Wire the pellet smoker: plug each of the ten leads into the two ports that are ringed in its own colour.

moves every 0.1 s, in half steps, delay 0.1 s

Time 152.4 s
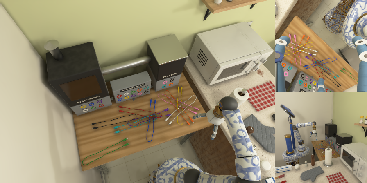C560 R599737333500600499416499445142t500418647i571541647m429541647e604689254

hold
R500494500
R500480500e500482500
R500464500e500464500
R500454500e500454500
R500454500e500456500
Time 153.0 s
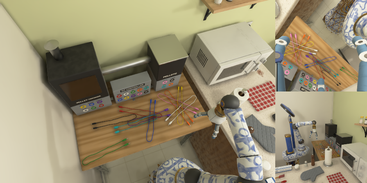C560 R599732333500600499417499445142t500418647i571541647m429541647e604685254

R500462500e500458500
R500478500e501472498
hold
hold
hold
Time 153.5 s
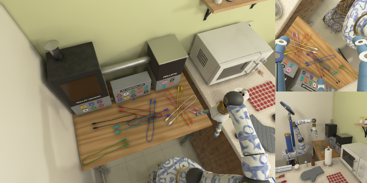C560 R599725333500600499416499445142t500418647i571541647m429541647e604677254

hold
hold
B503503496
B512511486
B523522473
B533531462
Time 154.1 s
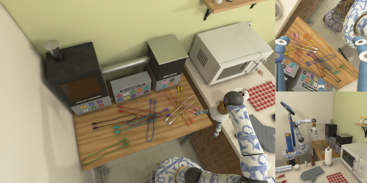C560 R597725333499600499415499447142t500418647i571541647m429541647e602677254

B540537454
B542539451
B541538451
B536533458
B529526467
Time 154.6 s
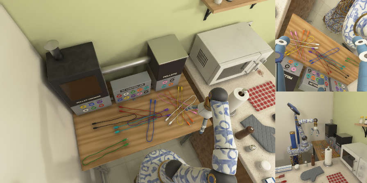C560 R583725338500600499407499462142t500418647i571541647m429541647e576677259

B518516479
hold
hold
R504500498
hold
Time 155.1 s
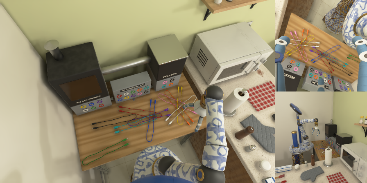C560 R580725340499600499406499467142t500418647i571541647m429541647e565677262

hold
hold
R498504504500496498500t500501500i499500500m501500500
R491510507502492494500t500507500i494497500m506497500
R491516511505486490500t500512500i490494500m510494500
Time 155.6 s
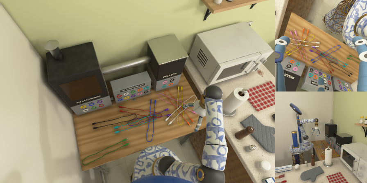C560 R579726341501600499406500465142t500419647i570540647m430541647e565677262

R493518514505478488500t500511500i491494500m509494500
R491522519507472486500t500508499i491495499m509495499
R488526523509470483500t500506500i491495500m509495500
R482528527511468483500t500505500i490495500m510495500
R478530529513468483500t500506500i490494500m510494500
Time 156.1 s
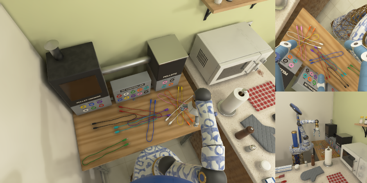C560 R577732346513599507417515445111t500435647i554531647m446531647e567678261

R476534531515468485500t500507500i490494500m510494500
R474534532515468487500t500508500i490494500m510494500
R472534534515466487500t500508500i490494500m510494500
R468536536515466487500t500508500i490494500m510494500
R466538534515466489500t500508500i490494500m510494500
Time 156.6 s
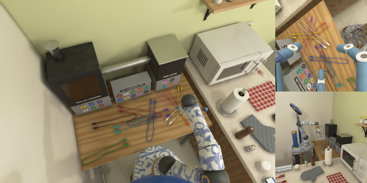C560 R570741355521594525441533426080t500446647i539523647m461523647e570679260

R462538536517466491500t500509500i489494500m511494500
R459538537516466493500t500512500i489494500m511494500
R457538537516466493500t500512500i489494500m511494500
R453540537516466495500t500512500i489494500m511494500
R452542535516466495500t500512500i495497500m505497500
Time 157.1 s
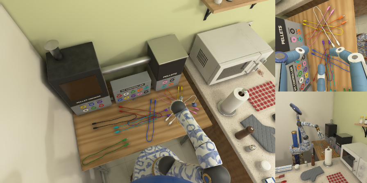C560 R559751365518588544469548418045t500463647i523514647m477514647e571679262

R448542535516466497500t500512500i496497500m504497500
R446542535516464499500t500509499i498499499m502499499
R446544535516464499500t500511496i483490492m517490492e486490533
R444544532514464499500t500502500i499499500m501499500e473486538
R440544532514464501500t500504499i495497498m505497498
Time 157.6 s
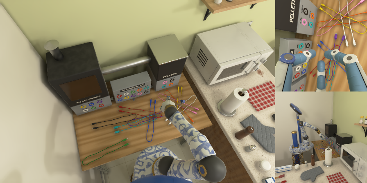C560 R544763375504580559497560420014t500480645i511506644m489506644e568677269

R438546530514464503500t500517492i483490488m517490488
R438548528512464503500t500500501i505503502m495503502
R438546528512462503500
R438546526510462503500
R436544524510462503500e313514578
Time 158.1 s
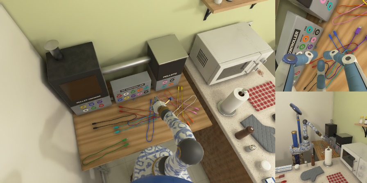C560 R527775383481573565522568430018t500481646i514508646m486508646e548672283

R435546520508462505500e316538582
R437546518506462504500e360552585
R441550516506462504500
R441550516506462504500
R439548514504462504500
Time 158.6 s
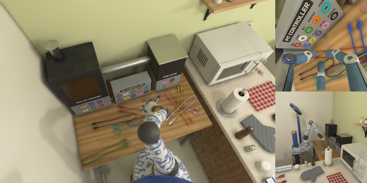C560 R509787387457569558542572445024t500480646i517510647m483510647e509681304

R441548512504462506500
R443548510504462506500
R445548508502462504500
R446548504502462502500
R448548503502462502500
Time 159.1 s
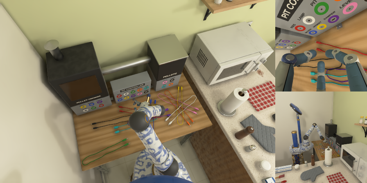C560 R492800389437566541555575464024t500480646i517510647m483510647e499695322

R452548503502462502500
R456546501502462502500
R462542498500466502500e484554535
R468538496500472502500
R472536500500482502500
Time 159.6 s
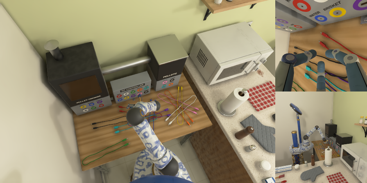C560 R480812389426565518563576485024t500480646i517510647m483510647e494709333

R478530505
R488518503
hold
hold
hold
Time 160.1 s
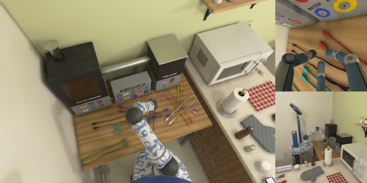C560 R476817389425564514563577488024t500480646i517510647m483510647e492716337

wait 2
R488500503t500501500
R472504506
R461510510
R457516509
R461522508500502500500
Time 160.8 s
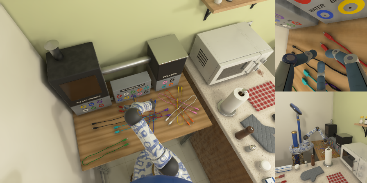C560 R471818390425564514563577488023t500481646i517510647m483510647e491717336

R470526506
R478532505
R484534503
R492532501
R496524502
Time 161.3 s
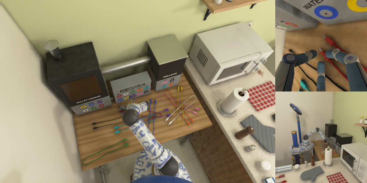C560 R463826392425564514563577487023t500481646i517510647m483510647e488723337

R500512500
hold
Ri501504501m500504501
R498506500i501505501m500505501
Rt500504500i489497500m512497500
Ri478492491m522492491
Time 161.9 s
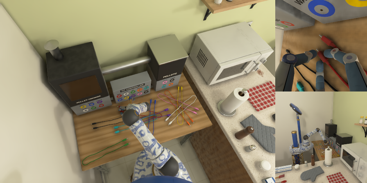C560 R463828392425564515563577488021t500481646i517506645m483506646e487725338

Ri481493491m519493491
Ri484498493m515498493
hold
hold
hold
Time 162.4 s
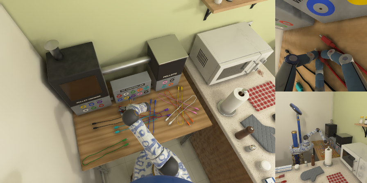C560 R463829392425564515563577488010t500484646i511502645m489502646e487725338

hold
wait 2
R502486494
R505470486
R510448477e498456472
R512432471
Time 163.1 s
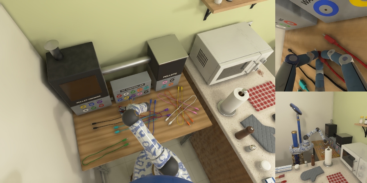C560 R464825390425564515563577487010t500484646i511502646m488502646e487722336

R512416467502498504500
R514406465502496506500
R516400467501494508500
R516396469501492512500
R516396473501492514500e541436461
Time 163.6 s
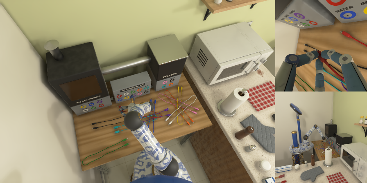C560 R467801381422560514560580490010t500485646i511502646m488502646e492704326

R516396475501492514500e543442461
R513396479501490514500e547446461
R513394483501490516500e550450463
R513392485501490518500e550456465
R513394487501490518500e548460467
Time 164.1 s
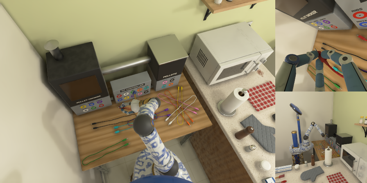C560 R471773375413549509549587495010t500485646i511502646m488502646e504688315

R513394489501490518500e548466469
R513394491501490518500e546472471
R512394493501490518500e542478475
R512394493499490520500e537482478
R512396495499490520500e531486482
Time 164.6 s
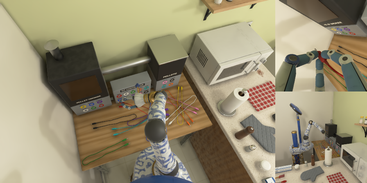C560 R474745372406535502535594500010t500485646i511502646m488502646e517679306

R512396495499490520500
R510394495499490520500
R510394497499490520500
R510394499499488520500
R510394497499488522500
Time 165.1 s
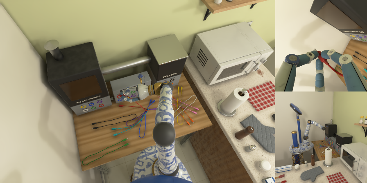C560 R477716371402518493518598501010t500485646i511502646m488502646e525675301

R510396499499490522500
R510396499497490520500
R508396499497490520500
R508396501497490522500
R508394501497490522500
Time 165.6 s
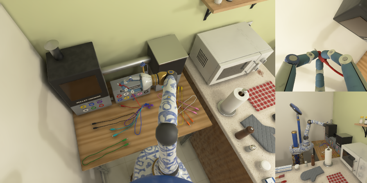C560 R480688370401501483501600500010t500485646i511502646m488502646e528675301

R508394501495492522500
R508394501495492520500
R508396501495492520500
R506396502495490520500
R506394502495492520500
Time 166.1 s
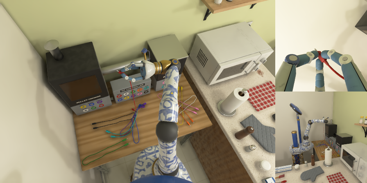C560 R482659369404484475485599496010t500485646i511502646m488502646e529676305

R504394502495492520500
R504394502495494518500
R504404504495496514500
R502416504
R502436502498500506500
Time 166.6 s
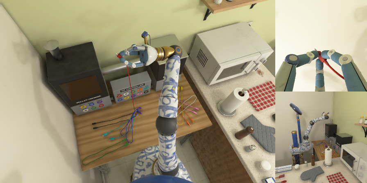C560 R483632369409473470474596492010t500485646i511502646m488502646e529679313

R502456502
R500476502
hold
hold
R502500502500500502500
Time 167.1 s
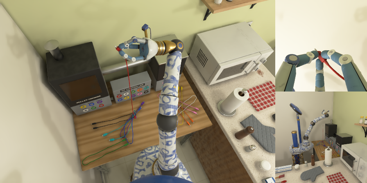C560 R483624369409471470472596491010t500485646i511502646m488502646e531681318

hold
R500500500
hold
hold
hold
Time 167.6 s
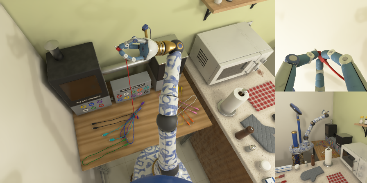C560 R483624369409470470472595491010t500485646i511502646m488502646e530681318

hold
hold
hold
hold
hold
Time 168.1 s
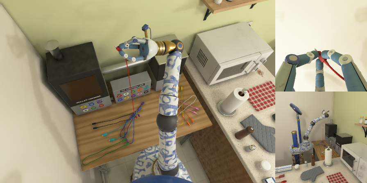C560 R483624369409470470472595491010t500485646i511502646m488502646e530681318

hold
hold
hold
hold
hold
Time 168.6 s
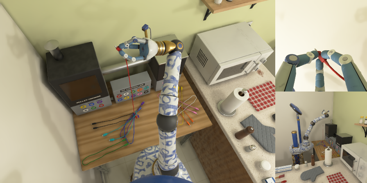C560 R483624369409470470472595491010t500485646i511502646m488502646e530681318

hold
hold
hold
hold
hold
